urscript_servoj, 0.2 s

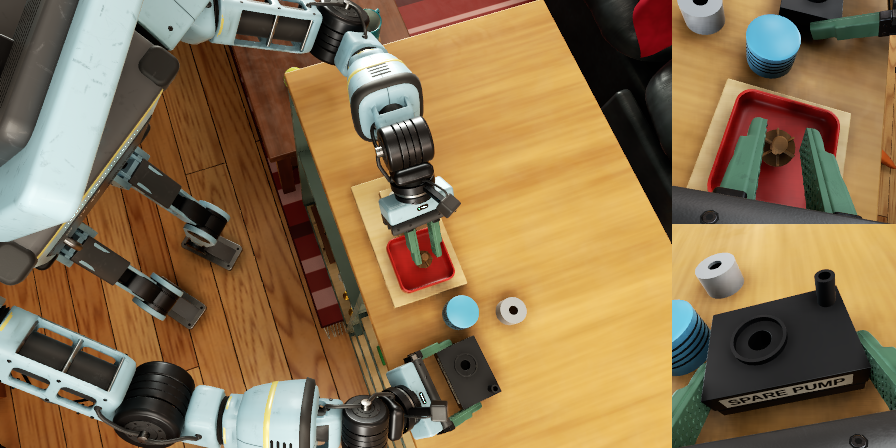R joints 87 0 -43 42 -106 41 -43, 753 36 20, 52 70 -49, 80 -60 -2, 100. L joints 75 41 -42 105 -121 71 7, 606 184 75, 53 -42 -74, -62 -79 0, 27. Torso joints 406. Camera 564 -84 972, -12 25 -96, 87 49 2
servoj([1.5111, 0.0071, -0.7506, 0.7319, -1.8583, 0.7160, -0.7434]) # right
rq_move(23) # right
servoj([1.3164, 0.7241, -0.7314, 1.8386, -2.1163, 1.2413, 0.1301]) # left
rq_move(193) # left
set_torso([0.406])

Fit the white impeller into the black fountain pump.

servoj([1.5115, 0.0064, -0.7514, 0.7315, -1.8594, 0.7153, -0.7423]) # right
rq_move(58) # right
servoj([1.3069, 0.7889, -0.6964, 1.9308, -2.0949, 1.2815, 0.1879]) # left
rq_move(177) # left
